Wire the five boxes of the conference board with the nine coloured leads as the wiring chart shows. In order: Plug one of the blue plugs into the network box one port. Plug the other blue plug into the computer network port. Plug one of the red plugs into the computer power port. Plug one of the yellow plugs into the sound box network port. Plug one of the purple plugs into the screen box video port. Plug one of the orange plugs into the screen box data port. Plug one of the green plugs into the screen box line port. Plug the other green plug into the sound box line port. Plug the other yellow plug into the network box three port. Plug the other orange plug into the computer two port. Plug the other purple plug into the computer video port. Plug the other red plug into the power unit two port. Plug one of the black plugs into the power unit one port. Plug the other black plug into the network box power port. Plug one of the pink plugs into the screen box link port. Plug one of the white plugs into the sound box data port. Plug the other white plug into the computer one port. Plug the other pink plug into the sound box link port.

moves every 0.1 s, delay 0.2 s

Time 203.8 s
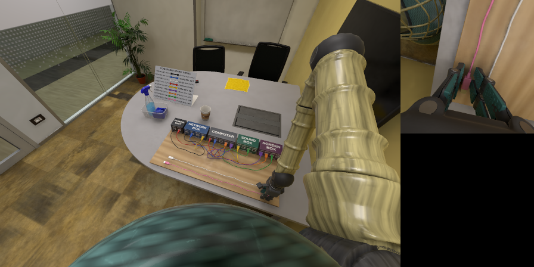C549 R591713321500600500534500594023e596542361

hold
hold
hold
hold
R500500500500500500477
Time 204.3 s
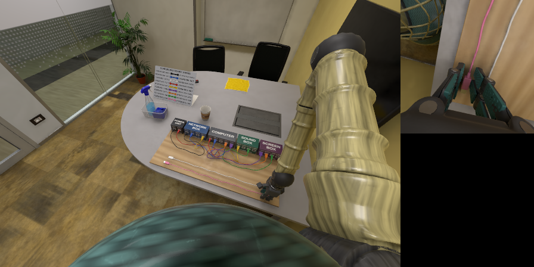C549 R591713321500600500534500594023e596542361

hold
hold
hold
hold
hold
R498485505500496500500
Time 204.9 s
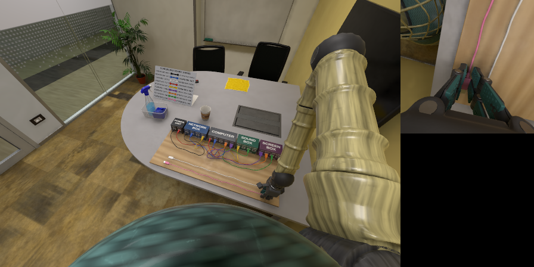C549 R591713321500600500534500594014e596542361

R497472511500491500500
R504473520500483500500
R513482526499475500500
R520489530499471500500
R522494530500470500500
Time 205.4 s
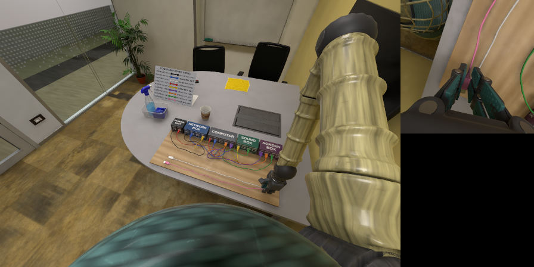C549 R591704326500600500520500598014e593531359

R522495528500470499500
R521494528500471499500
R521494529500471499500
R522495529501471499500
R523495529501470500500
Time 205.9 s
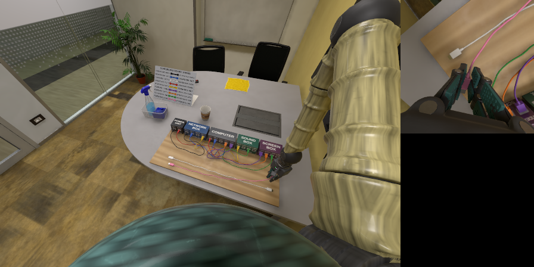C549 R604700343500600499459501591014e596523355

R522495528500471500500
R522495529500471499500
R522498529500472499500e546505475
R519505527500477500500e548514476
R516513523501483500500e536522485
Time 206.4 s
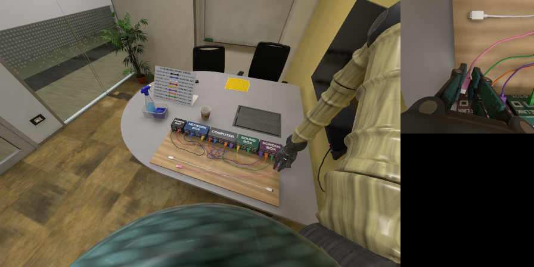C549 R616698360500600500416500555014e611521346

R509515516501490500500e518520496
R503512508e504514503
R499507503
R498503501
hold
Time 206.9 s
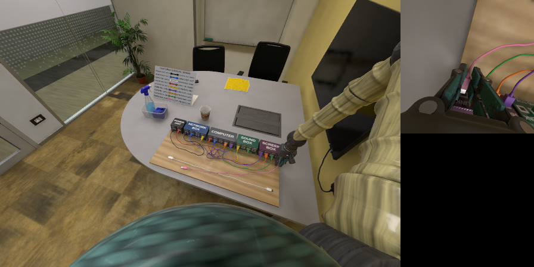C549 R621704368500600500406500535014e627530338

hold
hold
hold
hold
hold
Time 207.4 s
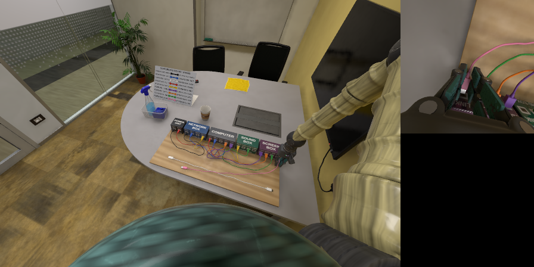C549 R622705369500600500406500535014e627531340

R498499499
R498499500
hold
hold
hold
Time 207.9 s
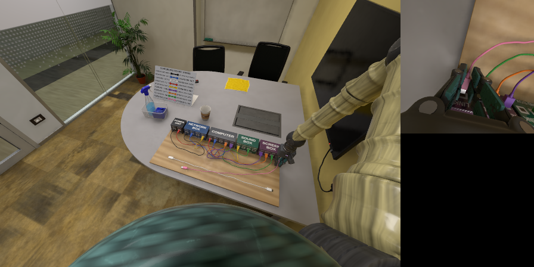C549 R622705369500600500406500535014e627530340

R499499500
R498499502
R499499504
R500499504
R501499504
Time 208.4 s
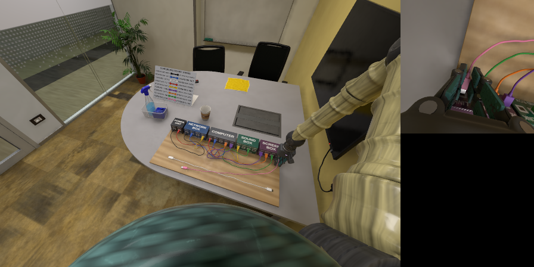C549 R621704369500600500406500535014e627530340

R501499505
R501499505
R501499506
R502498506
R502498506
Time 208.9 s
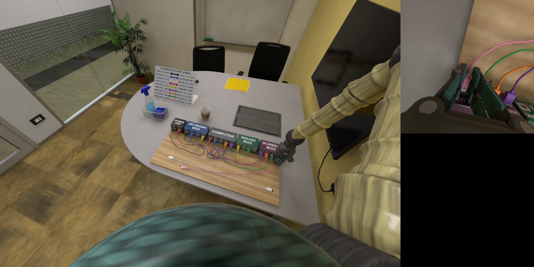C549 R622705372500600499406500535014e630532338

R502498506
R502498508
R503498509501500499500
hold
hold
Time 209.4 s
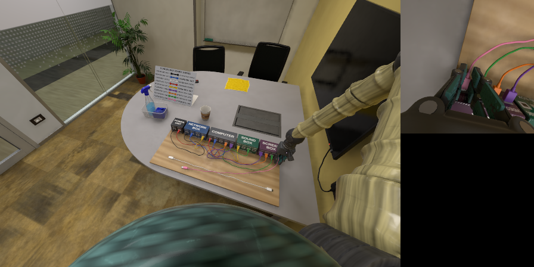C549 R622705373499600499406500535014e632533337

hold
hold
R502498508
R503498509
R500500500500500500500
R499499499501500500500
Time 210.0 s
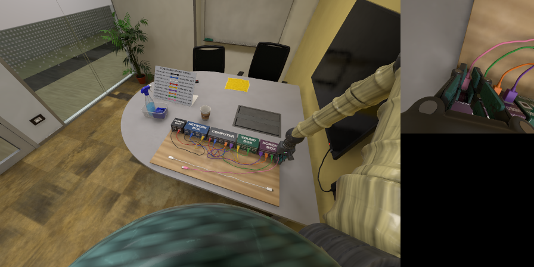C549 R623705374499600498406500535014e633533337

hold
hold
hold
hold
R498500500505500497500
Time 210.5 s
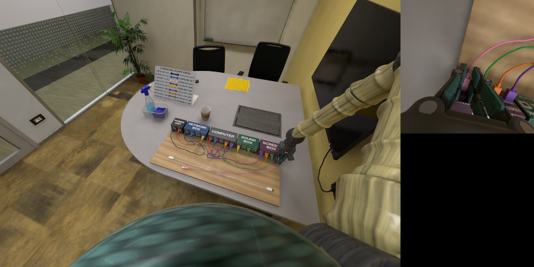C549 R623705373499600499406500535014e632533337

R498501500508499496500
R498500502505500497500
R498499501
hold
hold
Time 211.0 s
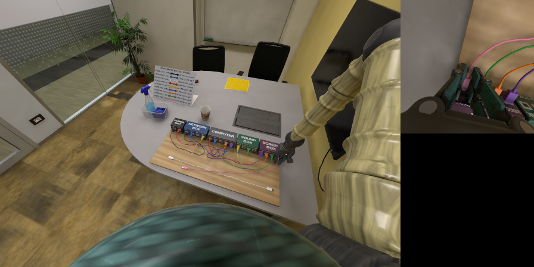C549 R623705373504600506407501536014e617530347

R499498501501499500500
R499498502
R500498504
R500498505
R501498507e499499500
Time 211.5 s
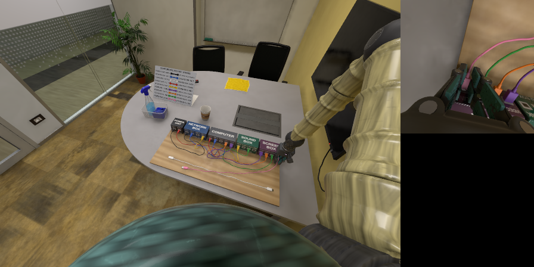C549 R623705373503600506406501535014e617530347

R501498508e498499501
R502498509502500499500e498500501
Re495499503
R500500500500500500500
R499499500501500500500
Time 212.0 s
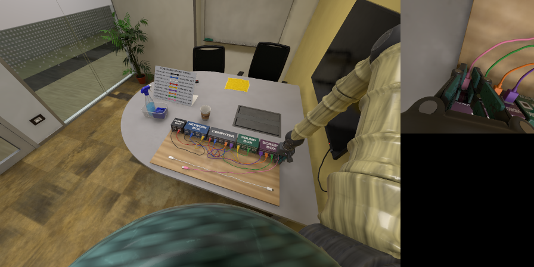C549 R623705374503600505406501535014e621530345

hold
hold
hold
hold
hold
